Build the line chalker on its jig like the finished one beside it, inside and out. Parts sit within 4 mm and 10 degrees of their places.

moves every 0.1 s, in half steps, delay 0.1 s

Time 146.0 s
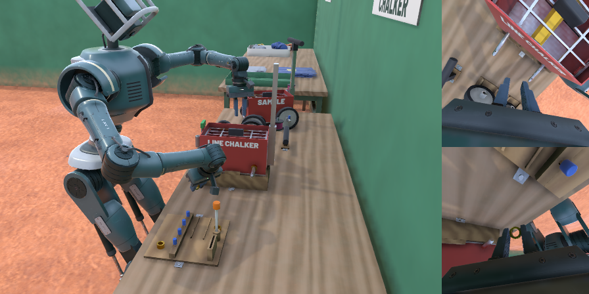C523 R480656542469578555416505446023e437599469 L523621641502600491404500472024e473565702

R519506531523562509500
R520508530522560508500
R519506529521554506500
R516504526518548506500
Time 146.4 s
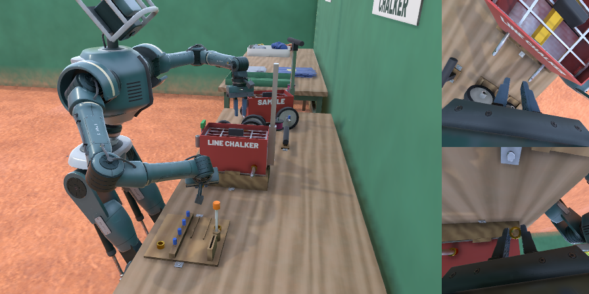C523 R484658549494566575401504488023e428604466 L523621641502600491404500472024e473565702

R512502521512536505500
R508502519508522504500
R505500512504510502500
hold
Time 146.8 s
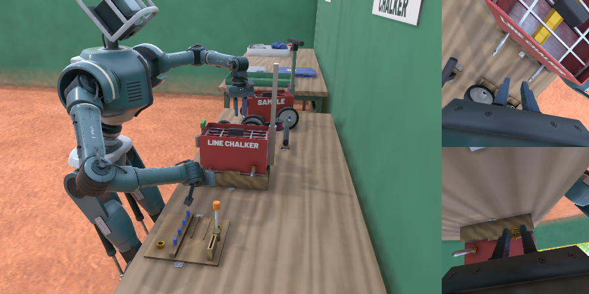C523 R487658554512559580401500515023e423607466 L523621641502600492404500472024e473565702

hold
hold
R500502503
R502502506
R501500507
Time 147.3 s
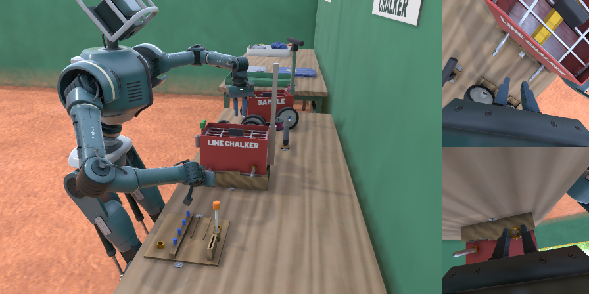C523 R487659555513559580401500517023e423607466 L523621641502600492404500472024e473565702

hold
hold
R500500500
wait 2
R500500503
R501498504
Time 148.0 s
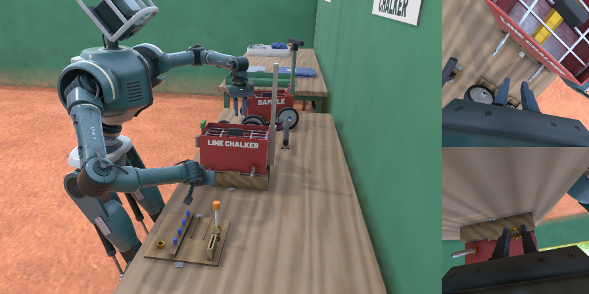C523 R487659556513559580401500517023e423607467 L523621641502600492404500472024e473565702

R501498507500498500500
R501498510500496500500
R500498513
R503498516
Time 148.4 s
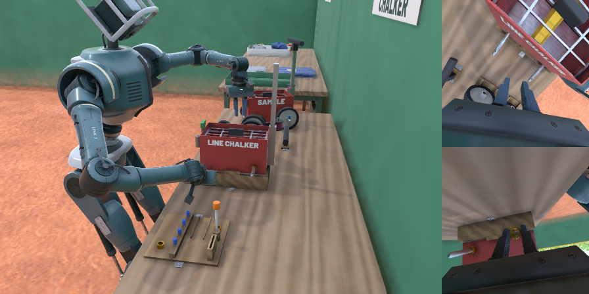C523 R487658558512559580401500515023e424608467 L523621641502600492404500472024e473565702

R502498521
R503500526
R504500533
R507500539
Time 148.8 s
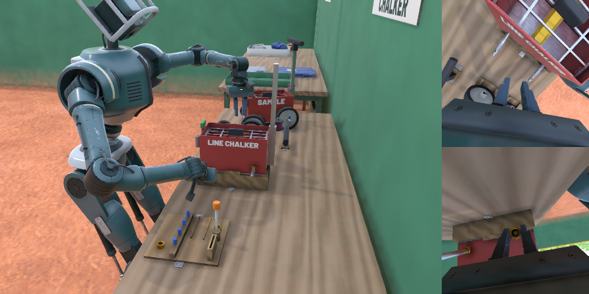C523 R488658563512559580401500515023e428609470 L523621641502600492404500472024e473565702

R506500547
R507500552e535506523
R507500555
R504500551
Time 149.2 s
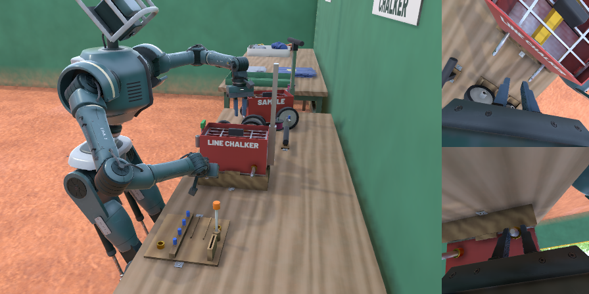C523 R489658572512559580401500515023e432610473 L523621641502600492404500472024e473565702

R503500544
R501500533
R500500521
R498500513
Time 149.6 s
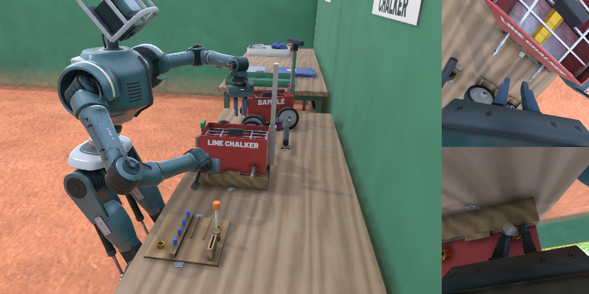C523 R491658580513559580401500515023e438612478 L523621641502600492404500472024e473566702

hold
hold
hold
R500500500500500500500
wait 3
R499500498500500500515
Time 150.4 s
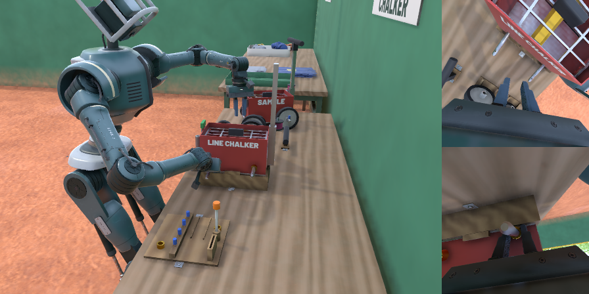C523 R491658581513559580401500515023e439612479 L523621641502600492404500472024e473566702

hold
R500500500
hold
hold
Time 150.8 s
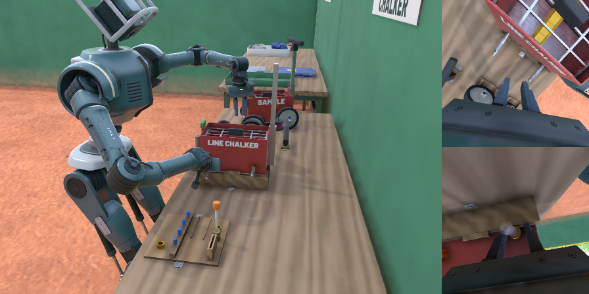C523 R491658581513559580401500515038e438612479 L523621641502600492404500472024e473566702

hold
hold
R497496497 L503504510500492500522
R494492490500498500500 L509508524501484502500
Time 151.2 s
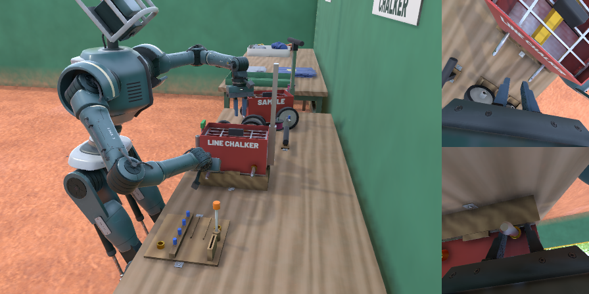C523 R491658581513559580401500515038e439612479 L523621641503600492404500472024e473566702

R494482474 L516512544501470502500
R495472460 L523518559504458502500
R492464441496498501500 L529522575504446502500
R489462425488494502500 L533526585503440503500
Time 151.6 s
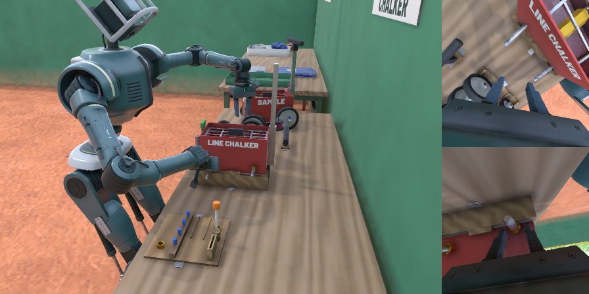C523 R489654575512560579401500515038e436610475 L527624650503600494413500450046e470566704

R491462408480490501500 L534528589503436503500
R490466398473488502500 L535528588504436505500
R489472391467486504500 L534526587504436505500
R490474386461484504500 L533526585503438503500
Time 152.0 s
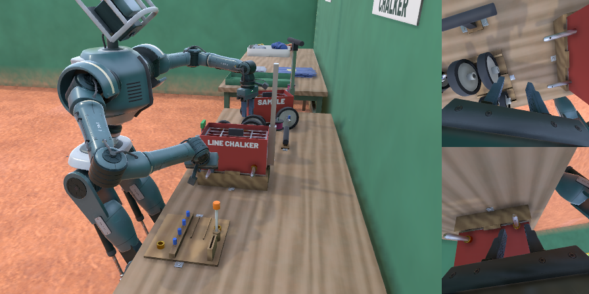C523 R487646552505574567400501506038e431596464 L535630671502600498450499414046e467568706

R490474386460484502500 L528526576503446503500
R492474381459484501500 L524524563503456503500
R492476381460484499500 L516520541501470502500
R493474380459484498500 L511516525501482502500
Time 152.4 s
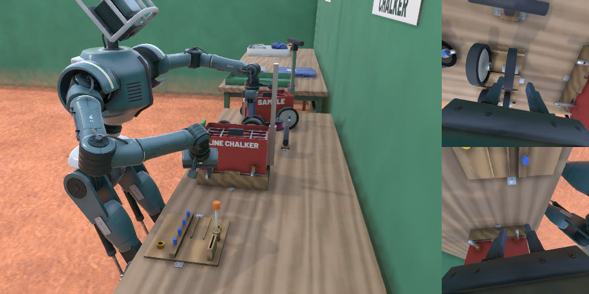C523 R485641531499588548400501496038e428588459 L539635684500600500478500402046e468569705

R492472379459484498500 L505512512500492500500
R493472380459484495500 L501510502
R495472379459484495500e473458484
R494470382461484494500e470464486 L500502500e501494502
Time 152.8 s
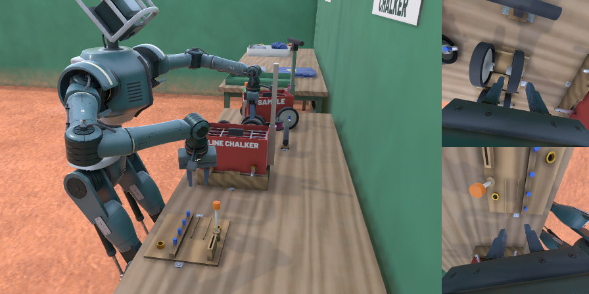C523 R484635506497598521401501485038e423580455 L540637686500600500484500401046e468570705

R495470389464486494500
R495476405468488493500
R498482429475490495500
R500488453483494496500
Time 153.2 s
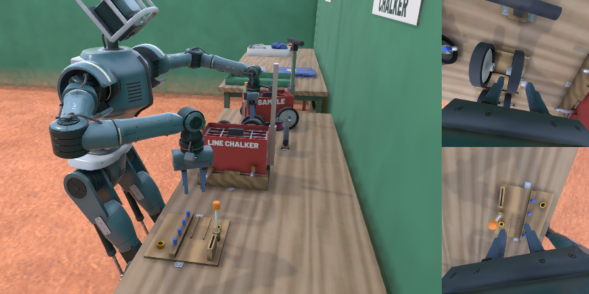C523 R483629485501600497403500475038e416574453 L540637686500600500483500401046e468569705

R501494476492496499500
R499498493497498500500
R500500500
hold
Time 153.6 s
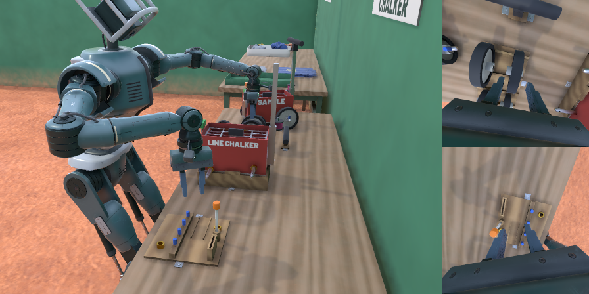C523 R483628480502600492404500472038e414573452 L540637686500600500483500401046e468569705

hold
L497504500
L496510501
L494518502
L495526504
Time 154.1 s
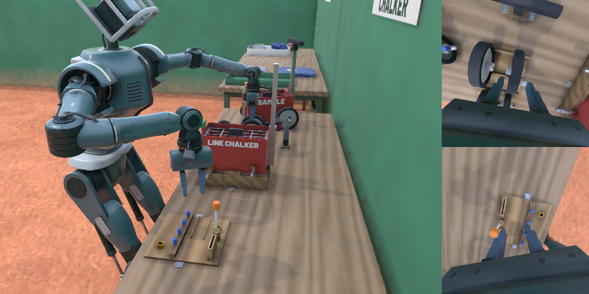C523 R483628480502600492404500472038e414573452 L539638686500600500483500401046e468569705

L497530503
L497532500
L497528500
L498520501
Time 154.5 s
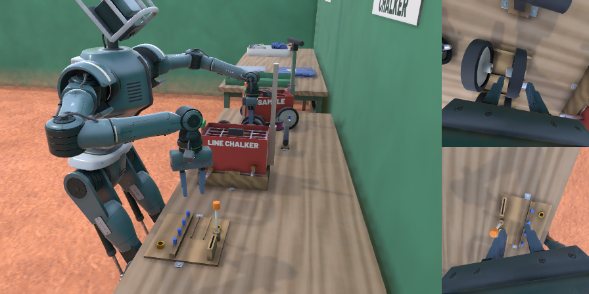C523 R483628480502600492404500472038e414573452 L539645686500600500483500401046e468570705

L500512500
hold
L500502500
L500500500500500500460
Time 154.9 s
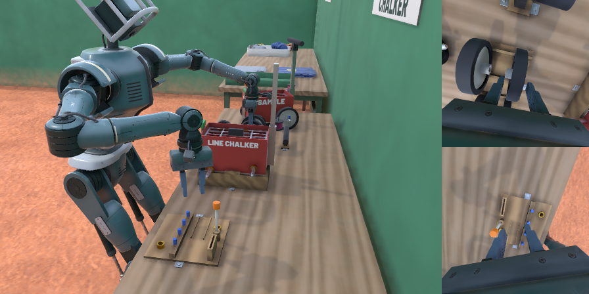C523 R483628480502600492404500472038e414573452 L538647686500600500483500401046e469571704

L500500500500500500460
L500500500500500500460
L500500500500500500466
hold
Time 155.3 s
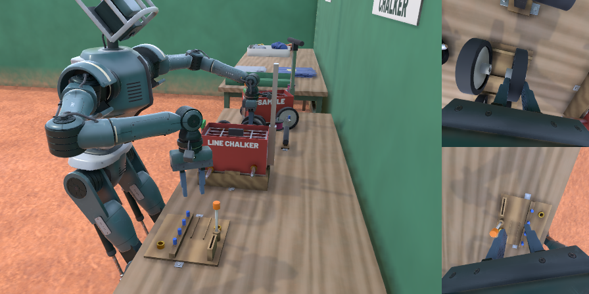C523 R483628480502600492404500472038e414573452 L538647686500600500483500401024e469571704

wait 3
L500496500
L500488500
L500474500
L502460499
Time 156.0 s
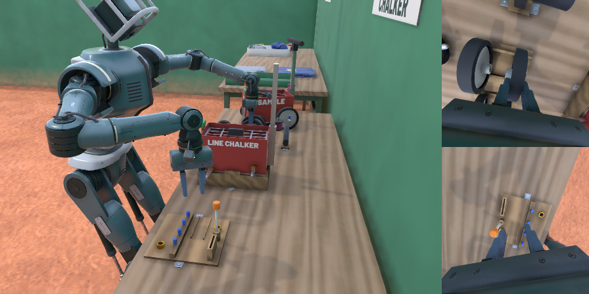C523 R483628480502600492404500472038e414573452 L538646686500600500483500401024e469571705

L499444496
L497432490
L491424474
L487424456
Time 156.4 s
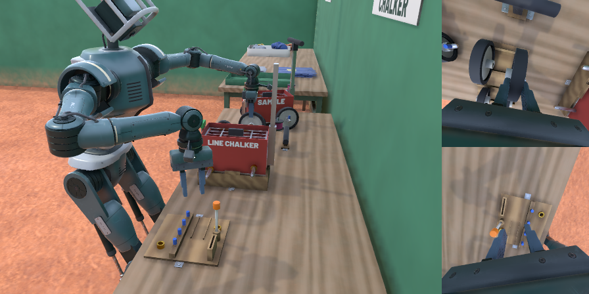C523 R483628480502600492404500472038e414573452 L538634685500600500483500401024e467569706

L481424437
L477424426
L476424418
L474424417
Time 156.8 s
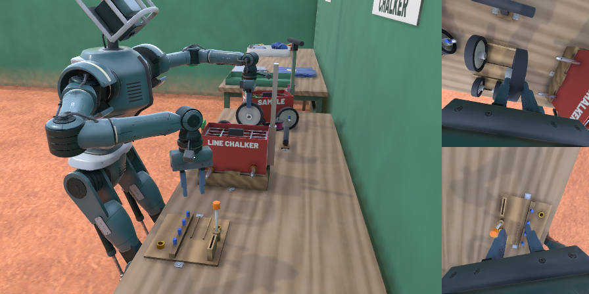C523 R483628480502600492404500472038e414573452 L534618672501600500483500401024e467566706

L474424417e526474481
L474424417
L476424418501500502500
L474426417
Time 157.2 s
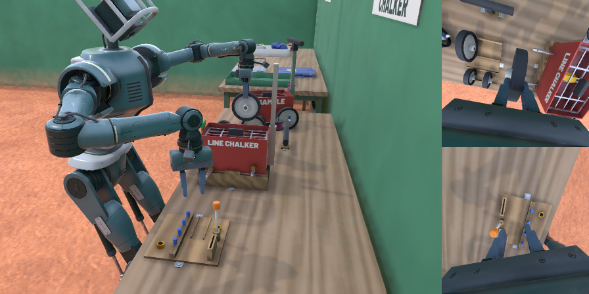C523 R483628480502600492404500472038e414573452 L529602654501600500484500401024e472562702

L476426418
L476428416
L482438410
L487452407e544464444
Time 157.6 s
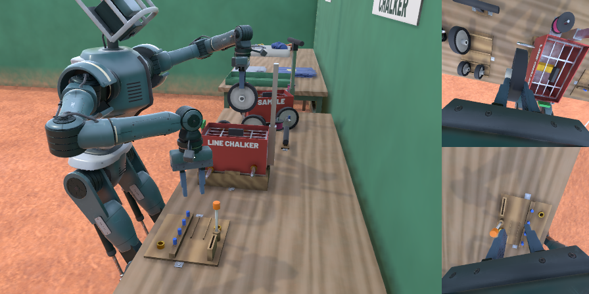C523 R483628480502600492404500472038e414573452 L524587637500600500484500401024e480556695

L494470400e542456435
L501482392e543458427
L505492388e544468419
L508498386
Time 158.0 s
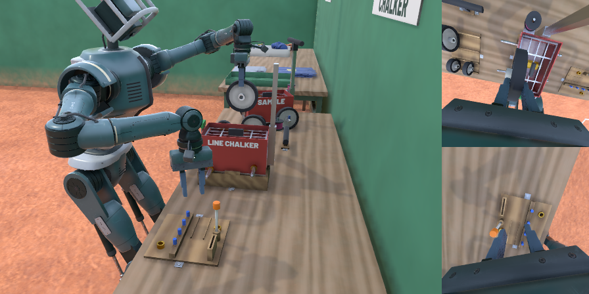C523 R483628480502600492404500472038e414573452 L524582615500600500484500401024e490548681

L508500386
L507500387
L507498387
L507498387
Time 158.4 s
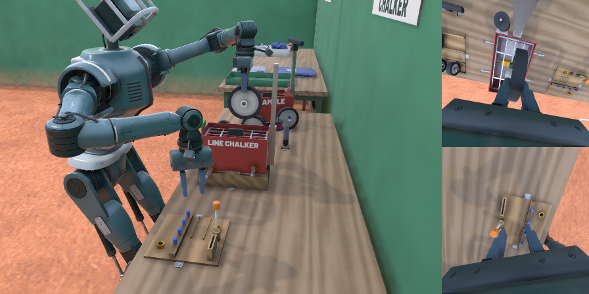C523 R483628480502600492404500472038e414573452 L526582592500600500484500401024e498544662

L508498386
L508500386
L510500387
L510502387498502501500
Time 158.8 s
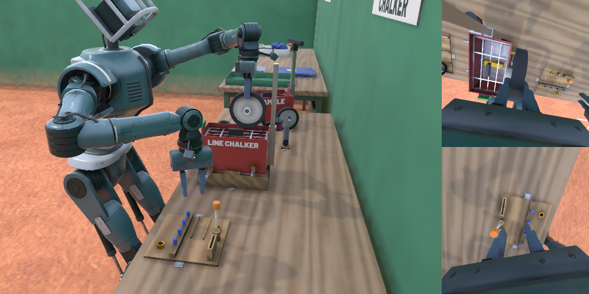C523 R483628480502600492404500472038e414573452 L527582568500600500484500401024e501543639

L508508394
L506522408
L506544432
L505568456
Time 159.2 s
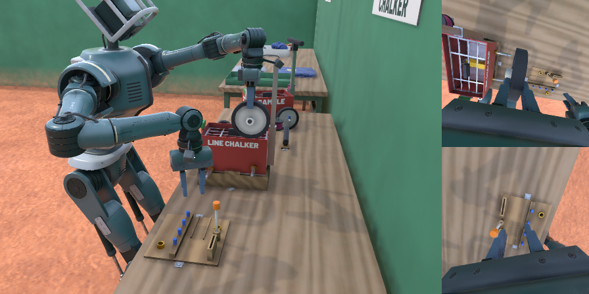C523 R483628480502600492404500472038e414573452 L529585547499600500483500401024e497544615

L504592481
L503606495
L501614502500498500500
L501612502
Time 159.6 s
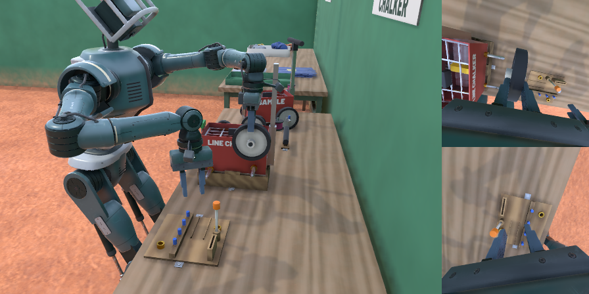C523 R483628480502600492404500472038e414573452 L529605543500600500483500401024e498553611

L500612500
L501612502
L500602503
L500588503
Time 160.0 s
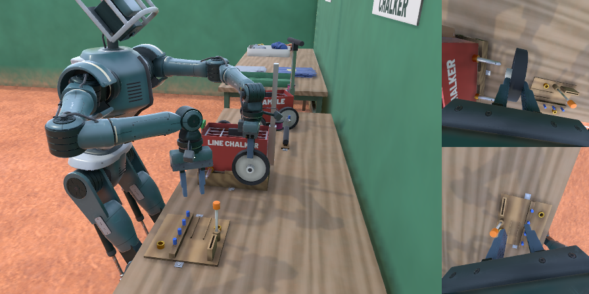C523 R483628480502600492404500472038e414573452 L530628543500600500483500401024e500565612

L501564504
L502542509
L503518510
L502504509
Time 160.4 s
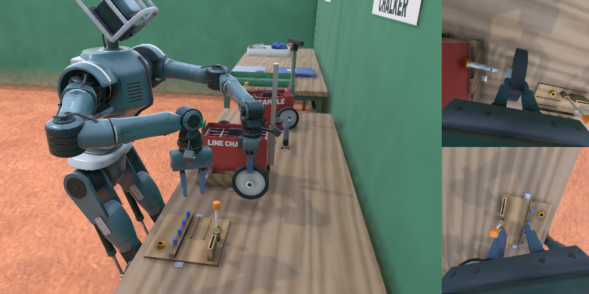C523 R483628480502600492404500472038e414573452 L530641545500600500483500401024e499572612

hold
L500496503
hold
hold
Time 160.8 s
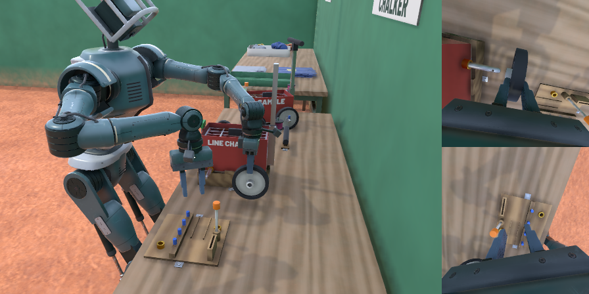C523 R483628480502600492404500472038e414573452 L530641546500600500483500401024e500573613

L500498500
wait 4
L500498503
L501500504
L504500507
L503500510
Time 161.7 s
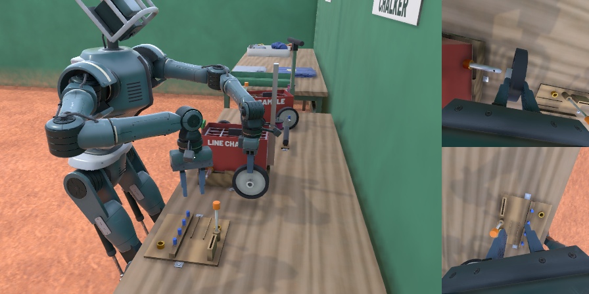C523 R483628480502600492404500472038e414573452 L530641546500600500483500401024e500573613

L503498516
L504498520
L505498525
L506498532
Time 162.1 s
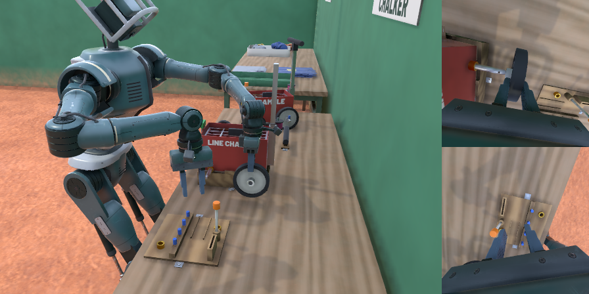C523 R483628480502600492404500472038e414573452 L531641550500600500483500401024e501572617

L508496540
L509496548502502499500
L510496552
L510496552
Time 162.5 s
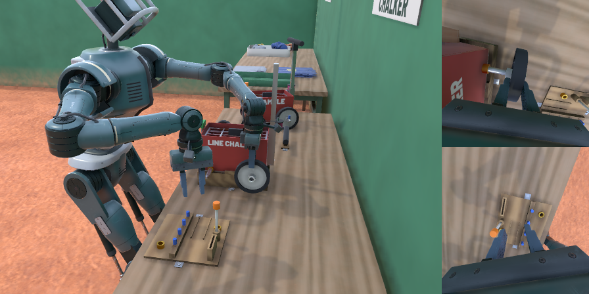C523 R483628480502600492404500472038e414573452 L532641558500600500482500402024e503572624

L509496545
L507496533
L505494522
L505494512
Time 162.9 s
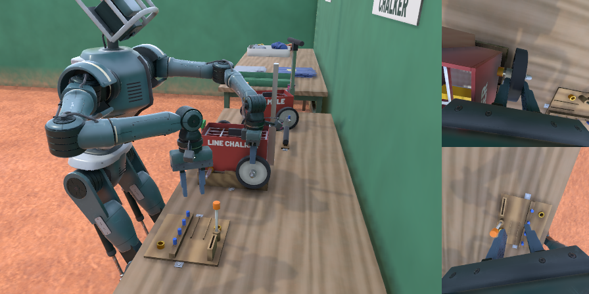C523 R483628480502600492404500472038e414573452 L533641566500600500482500402024e504571633

hold
hold
L500496500500500500500
hold
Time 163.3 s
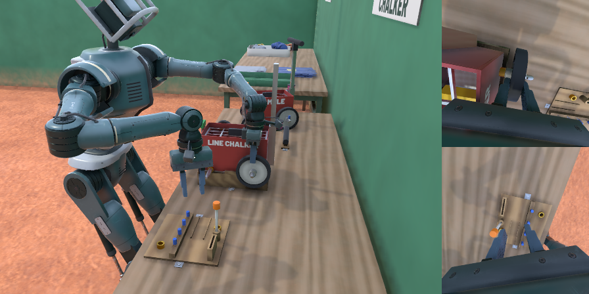C523 R483628480502600492404500472038e414573452 L534641567499600500482500402024e504571634

hold
hold
hold
hold
hold
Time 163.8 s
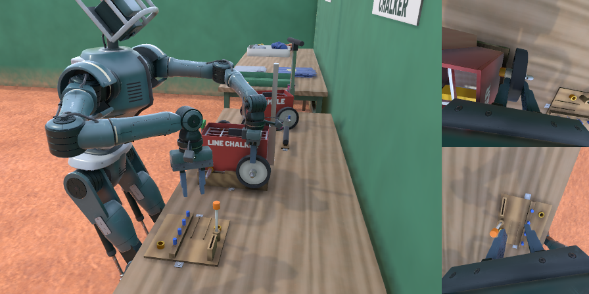C523 R483628480502600492404500472038e414573452 L534641567499600500482500402024e504571634

hold
L500496500500500500511
L500500500
hold
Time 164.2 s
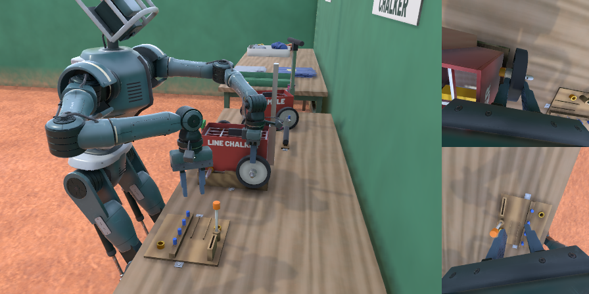C523 R483628480502600492404500472038e414573452 L534641567500600500482500402029e504571634

hold
hold
hold
L498494501
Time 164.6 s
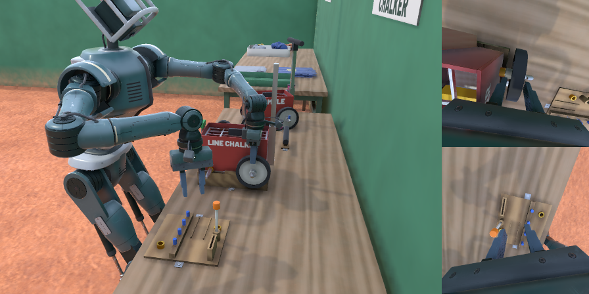C523 R483628480502600492404500472038e414573452 L534641567499600500482500402035e504571634

L500484503502500499500
L501466502
L500452500
L498442494499502498500
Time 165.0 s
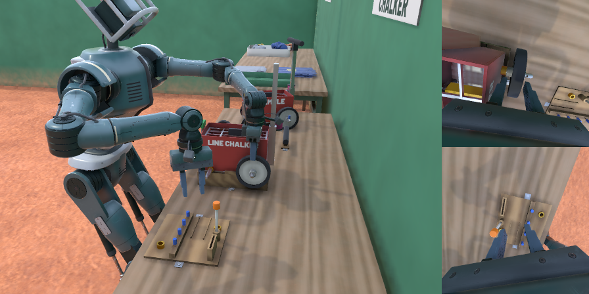C523 R483628480502600492404500472038e414573452 L534636567500600501482501402035e504569634

L493444485499506496500
L483466467498514491500
L476492450496524485500
L469524432493532482500
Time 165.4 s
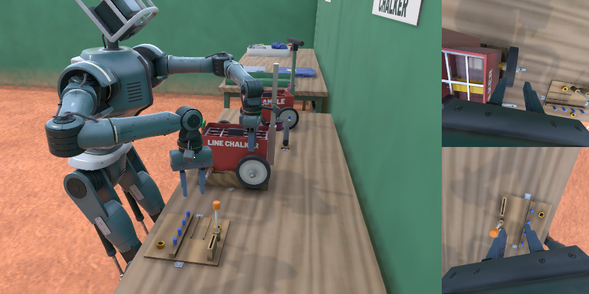C523 R483628480502600492404500472038e414573452 L531627562505600499476500403035e504564634

L463544419490538479500
L456554411489540478500
L457554408488542476500
L455556407485542479500
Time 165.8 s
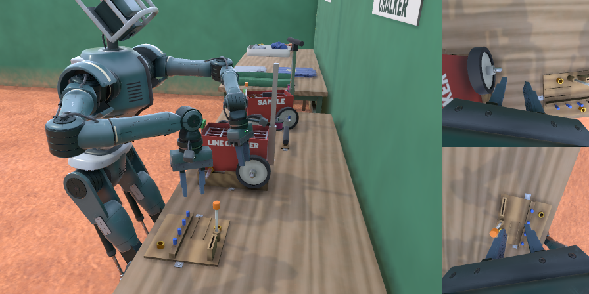C523 R483628480502600492404500472038e414573452 L524636545518598489450500413035e503567625

L457556408483542480500
L454554408482542481500
L454552408480542483500
L453554407479542484500
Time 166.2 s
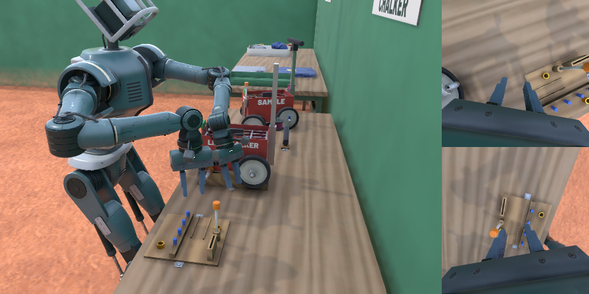C523 R483628480502600492404500472038e414573452 L514648526525592472426500433035e500575615

L454554408477540485500
L457548415478536487500e471540456
L463544429481532490500
L475536448486524493500
